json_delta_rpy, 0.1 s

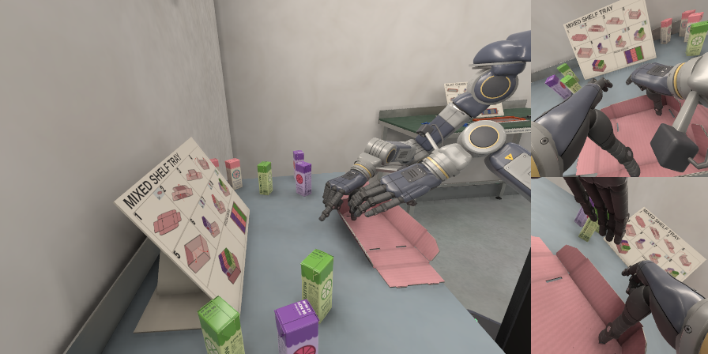R 594 -10 922, 33 20 -92, 79 47 39, 85, tips 16 -26 116, 15 105 124, 6 44 74, -10 40 66, -22 39 60. L 503 46 977, 19 -32 -93, -97 -19 -13, 96, tips 15 36 106, 21 -130 107, 4 -130 108, -12 -131 104, -30 -123 86. Base. Camera 774 585 1293, 1 -93 -37, -100 2 -7

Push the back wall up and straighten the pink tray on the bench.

{"right": {"position": {"x": -1.3, "y": -0.3, "z": 0.6}, "rotation": {"roll": -0.3, "pitch": 0.3, "yaw": 0.2}, "grip": 0.76, "thumb": {"thumb_x": -0.4, "thumb_y": 2.1, "thumb_z": 0.7}}}
